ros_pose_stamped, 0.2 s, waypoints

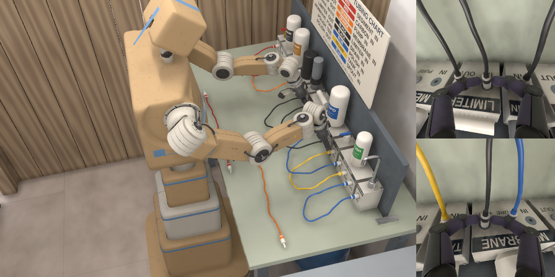R 578 -92 63, 35 14 -93, -1 99 14, 16, tips 0 -17 129, 0 15 130. L 577 107 63, 38 -14 -92, 2 99 -14, 16, tips 0 18 129, 0 -15 130. Base. Camera -23 -1177 1428, 8 66 -74, 98 -20 -7
right_pose: {position: {x: 0.5777, y: -0.0921, z: 0.0628}, orientation: {x: 0.007, y: 0.982, z: 0.071, w: 0.177}}
right_gripper: {position: 0.0158}
right_thumb: {thumb_x: 0.0000, thumb_y: -0.0169, thumb_z: 0.1294}
right_index: {index_x: 0.0000, index_y: 0.0155, index_z: 0.1300}
left_pose: {position: {x: 0.5774, y: 0.1067, z: 0.0631}, orientation: {x: -0.003, y: 0.979, z: -0.070, w: 0.192}}
left_gripper: {position: 0.0161}
left_thumb: {thumb_x: 0.0000, thumb_y: 0.0177, thumb_z: 0.1291}
left_index: {index_x: 0.0000, index_y: -0.0151, index_z: 0.1301}
base: {forward: 0.0000, left: 0.0000, turn_left: 0.000}

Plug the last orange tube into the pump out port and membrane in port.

right_pose: {position: {x: 0.5736, y: -0.0972, z: 0.0750}, orientation: {x: 0.005, y: 0.980, z: 0.069, w: 0.185}}
right_gripper: {position: 0.0168}
right_thumb: {thumb_x: 0.0000, thumb_y: -0.0167, thumb_z: 0.1297}
right_index: {index_x: 0.0000, index_y: 0.0158, index_z: 0.1303}
left_pose: {position: {x: 0.5731, y: 0.1108, z: 0.0742}, orientation: {x: -0.007, y: 0.978, z: -0.066, w: 0.198}}
left_gripper: {position: 0.0175}
left_thumb: {thumb_x: 0.0000, thumb_y: 0.0177, thumb_z: 0.1301}
left_index: {index_x: 0.0000, index_y: -0.0167, index_z: 0.1301}
base: {forward: -0.0004, left: -0.0001, turn_left: 0.000}
